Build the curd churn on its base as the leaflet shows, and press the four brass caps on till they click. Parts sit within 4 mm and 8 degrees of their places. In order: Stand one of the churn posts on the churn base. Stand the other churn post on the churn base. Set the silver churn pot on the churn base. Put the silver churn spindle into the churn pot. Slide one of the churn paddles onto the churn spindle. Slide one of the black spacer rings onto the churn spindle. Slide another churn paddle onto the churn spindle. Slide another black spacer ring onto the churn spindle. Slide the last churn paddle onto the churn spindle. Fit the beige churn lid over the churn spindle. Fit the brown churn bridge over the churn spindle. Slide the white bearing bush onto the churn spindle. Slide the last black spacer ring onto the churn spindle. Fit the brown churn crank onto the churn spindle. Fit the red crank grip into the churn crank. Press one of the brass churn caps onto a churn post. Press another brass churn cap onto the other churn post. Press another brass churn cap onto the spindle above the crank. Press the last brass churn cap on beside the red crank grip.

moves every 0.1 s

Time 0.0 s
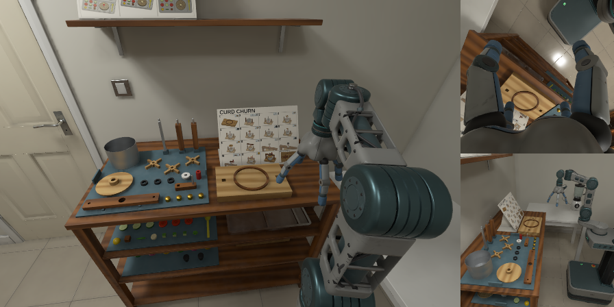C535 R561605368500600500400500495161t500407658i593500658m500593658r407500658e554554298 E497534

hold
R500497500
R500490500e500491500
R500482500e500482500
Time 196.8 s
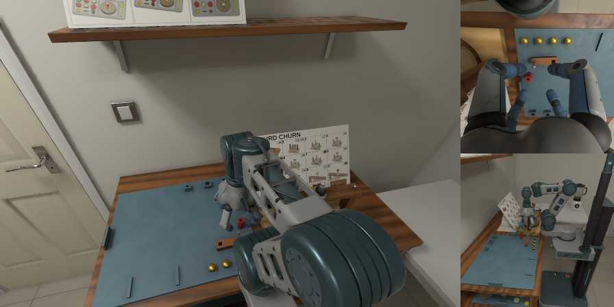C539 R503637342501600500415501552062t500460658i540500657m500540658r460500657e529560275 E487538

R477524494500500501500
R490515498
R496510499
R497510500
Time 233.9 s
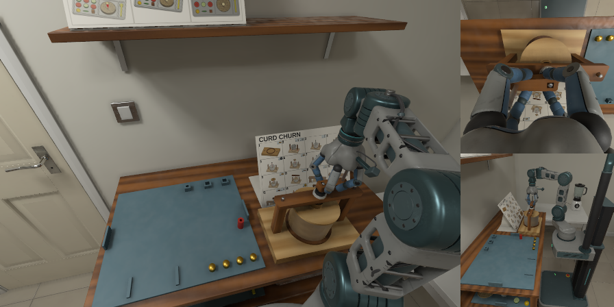C539 R577615358500600500417500555037t500474657i528500657m500530657r471500656e565552287 E487538

R499506500m497478490r520499491
R500505500m497478490r520499491
Rm497478490r520499491
Rm497478490r520499491
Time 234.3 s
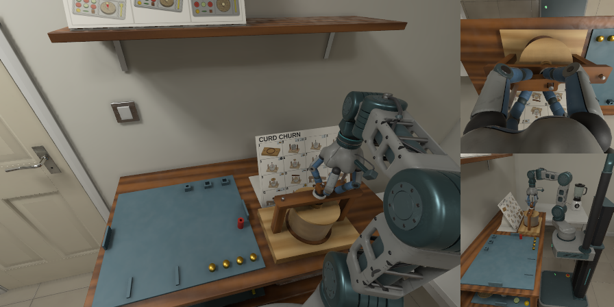C539 R577617358500600500417500555037t500474657i528500657m500530657r471500656e565552287 E487538

R500500499m497478490r520499491
Rm497478490
R500500500t500510496i485500494m498483493r515500493
Rt500503499i495500498m499494498r505500498
Rt500499500i501500500m500501500r499500500
Rt500497500i503500500m500503500r497500500
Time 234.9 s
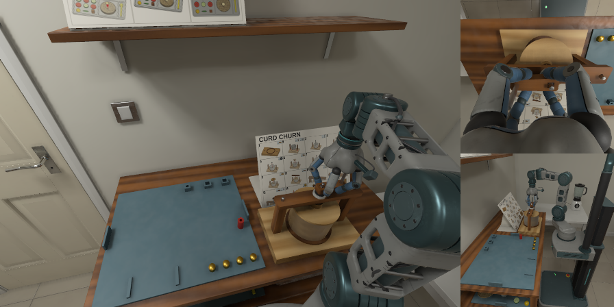C539 R577617358500600500417500555039t500473657i530500657m500531657r470500656e565552287 E487538

Rt500495500i505500500m500504500r496500500
Rt500489500i509500500m500509500r491500500
Rt500489500i510500500m500509500r490500500
Rt500494500i505500500m500504500r495500500
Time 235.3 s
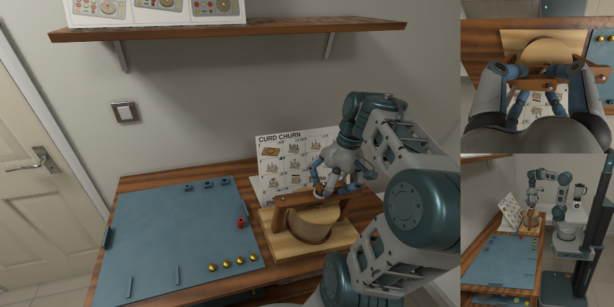C539 R577617358500600500417500555058t500462657i538500657m500539657r462500657e565552287 E487538

Rt500499500i501500500m500499500r500500501
Ri498500500
hold
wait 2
R500491500t500510500i490500500m500490500r505500500
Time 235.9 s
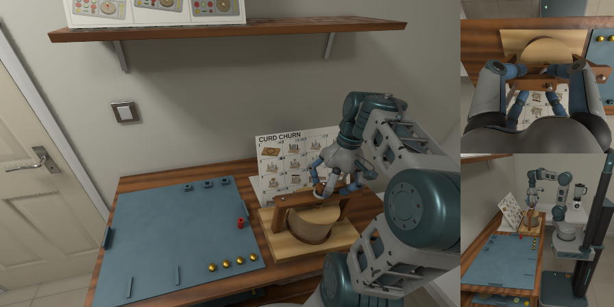C539 R577617358500600500417500555057t500462657i538500657m500538657r462500658e565552287 E487538

R500480500
R499472500t500505500i496500500m500495500r505500500
R499470500t500503500i497500500m500497500r505500500
R496475500m500498500r505500500
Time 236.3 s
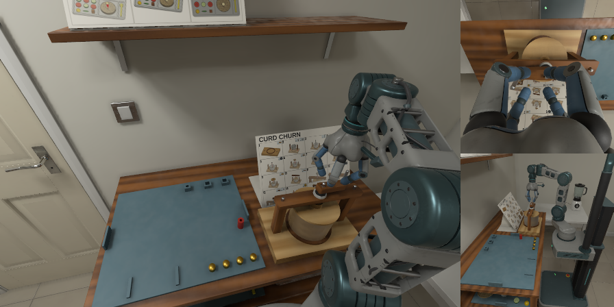C539 R576605358500600500417500555040t500471657i530500657m500530657r468500658e564552288 E487538

R491483501t500502499i496500499m500496499r504500499
R480492502500499500500t500506498i490500497m500490497r509500497
R470500504500498500500t500501500i498500500m500498500r503500499
R460508505500495500500t500503499i496500498m500495498r506500498
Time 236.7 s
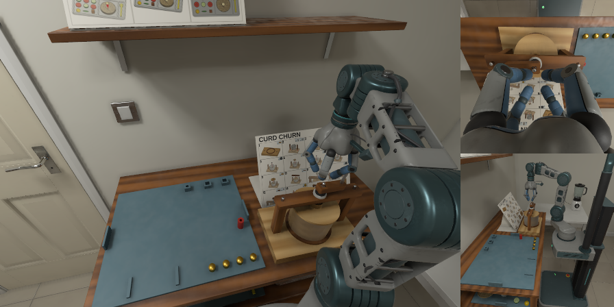C539 R567603359500600500415500553031t500474656i524500656m500524656r474500656e563552288 E487538

R454514506500492500500t500497502i505500502m500505502r497500502
R451517506500488500500
R451518507500485500500t500497501
R452520506500483500500
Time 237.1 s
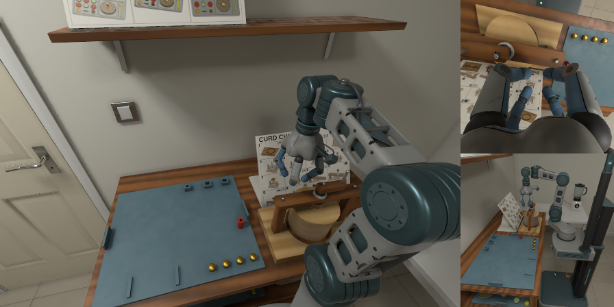C539 R546610362500600500407500537037t500472658i528500657m500528658r472500658e559553291 E487538

R453522506500482500500m500501500
R455525505500482500500
R457528504500482500500
R461533503500483500500
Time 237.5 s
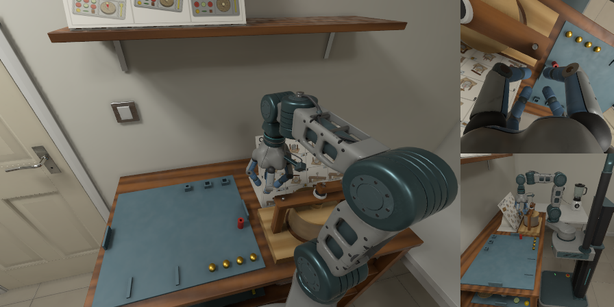C539 R527622364501600500401501511038t500471657i528500657m500528657r472500658e556552297 E487538

R465538501500485501500
R469542498500488501500
R472543494501490501500
R476543490501494501500
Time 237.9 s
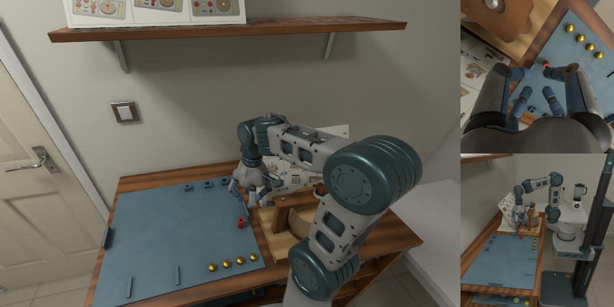C539 R514639362501600500400501494038t500471657i528500657m500529657r472500658e551552303 E487538

R482540488
R489535490500500501500
R494530494
R497520497
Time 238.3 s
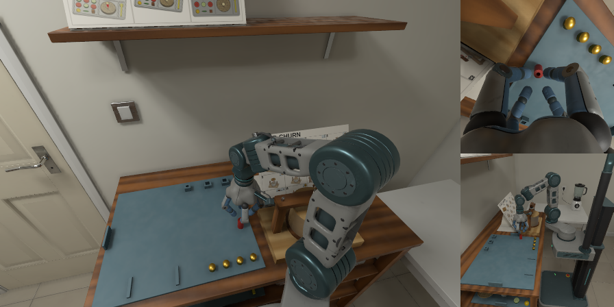C539 R510654359501600500400501493038t500471657i528500657m500529657r472500658e546553308 E487538

R499511499
R500505500
R501503500
R501503500
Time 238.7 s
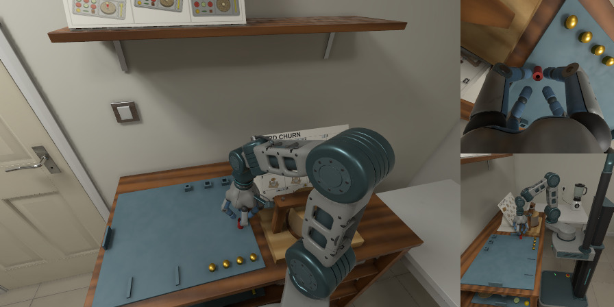C539 R510656359500600500400500494038t500471657i528500657m500529657r472500658e545553309 E487538

hold
R500501500
hold
hold
R499508500
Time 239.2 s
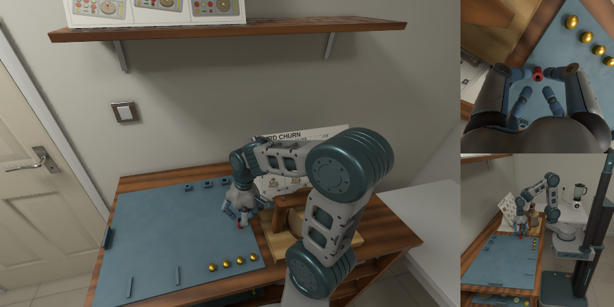C539 R510657359500600500400500494038t500471657i528500657m500529657r472500658e545553309 E487538

R499517500
R499523501
R499524500
R500519500
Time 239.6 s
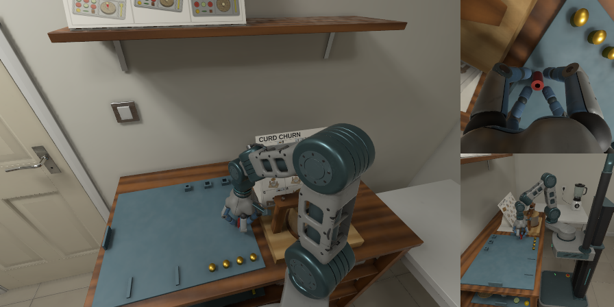C539 R509666359500600500400500494038t500471657i528500657m500529657r472500658e541554314 E487538

R500513500
R500507500
hold
hold
hold
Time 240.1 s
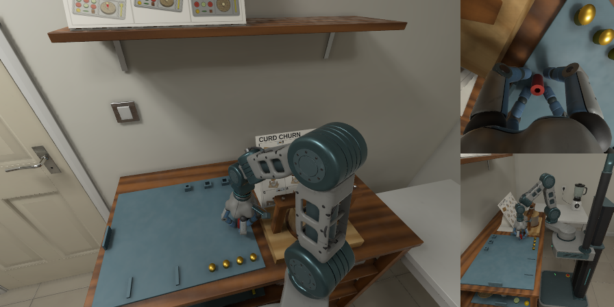C539 R509669359500600500400500494038t500471657i528500657m500529657r472500658e540554316 E487538

Rt500505500i495500500m500495500r506500500
hold
Rt500505500i495500500m500495500r506500500
Rt500505500i495500500m500495500r506500500
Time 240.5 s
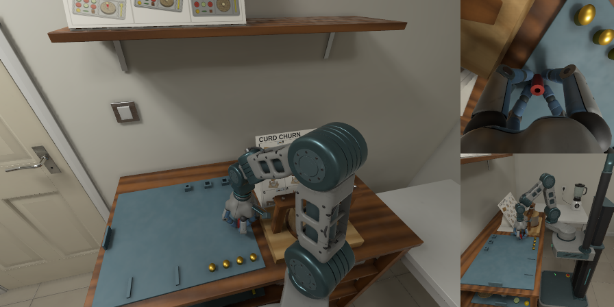C539 R509669359500600500400500494028t500477657i524500658m500524657r478500658e540554316 E487538

Rt500505500i495500500m500495500r506500500
Rt500505500i495500500m500495500r506500500
Rt500505500i495500500m500495500r506500500
Rt500502499i496500498m500497498r505500498
